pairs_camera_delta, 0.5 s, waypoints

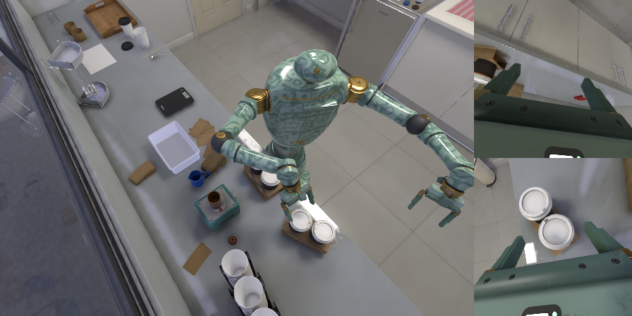R 261 211 987, 38 80 45, -81 53 -25, 108. L 770 231 984, -31 81 50, 79 51 -33, 110. Base. Camera 1199, -5 -49 -87

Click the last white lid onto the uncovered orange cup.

R: position x=-10 y=-26 z=-22 rotation rx=+0.9 ry=-0.2 rz=+0.0 | L: position x=+0 y=+0 z=+0 rotation rx=+0.0 ry=+0.0 rz=-0.1 | base forward=+0 left=+0 turn_left=+0.0
